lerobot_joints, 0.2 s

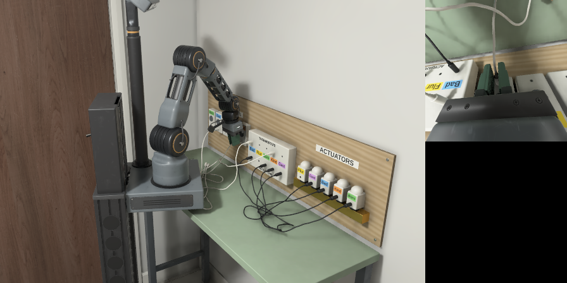R joints -46 17 121 -7 33 25, 350 280 158, 16 7 -99, -43 90 -1, 12. Torso joints 576. Base. Camera 68 -1516 837, 9 93 -35, 99 -10 0
{"j1.pos": -45.5, "j2.pos": 16.8, "j3.pos": 121.5, "j4.pos": -6.8, "j5.pos": 33.0, "j6.pos": 25.5, "grip.pos": 13, "t1.pos": 576.2, "forward.pos": 0.0, "left.pos": 0.0, "turn_left.pos": 0.0}

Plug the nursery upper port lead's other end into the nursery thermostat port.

{"j1.pos": -45.1, "j2.pos": 17.8, "j3.pos": 120.1, "j4.pos": -7.2, "j5.pos": 31.9, "j6.pos": 25.6, "grip.pos": 0, "t1.pos": 576.2, "forward.pos": 0.1, "left.pos": 0.0, "turn_left.pos": 0.0}
